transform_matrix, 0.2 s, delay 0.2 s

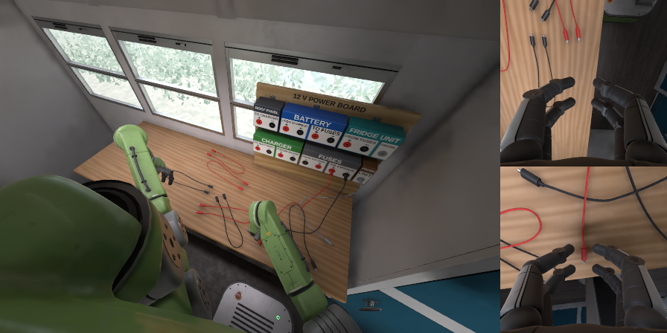R 353 84 67, 9 -2 -100, -13 -99 0, 26, tips 18 -21 147, 18 21 146, -18 21 146, -18 -22 146. L 325 526 222, 0 0 -100, -100 -2 0, 26, tips 18 21 147, 18 -21 147, -18 -21 147, -18 21 147. Base. Camera 103 33 817, 59 26 -76, 40 -92 0
right matrix: 0.987 -0.134 0.088 0.353 -0.133 -0.991 -0.016 0.084 0.089 0.004 -0.996 0.067; gripper: 0.026; thumb: 0.018 -0.021 0.147; index: 0.018 0.021 0.146; middle: -0.018 0.021 0.146; ring: -0.018 -0.022 0.146
left matrix: 0.022 -1.000 0.000 0.325 -1.000 -0.022 0.001 0.526 -0.001 -0.001 -1.000 0.222; gripper: 0.026; thumb: 0.018 0.021 0.147; index: 0.018 -0.021 0.147; middle: -0.018 -0.021 0.147; ring: -0.018 0.021 0.147
base: 0.000 0.000 0.000

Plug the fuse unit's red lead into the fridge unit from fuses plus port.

right matrix: 0.988 -0.130 0.087 0.354 -0.130 -0.991 -0.014 0.084 0.088 0.003 -0.996 0.057; middle: -0.018 0.022 0.146; ring: -0.018 -0.021 0.146
left matrix: 0.022 -1.000 0.001 0.325 -1.000 -0.022 0.001 0.526 -0.001 -0.001 -1.000 0.222
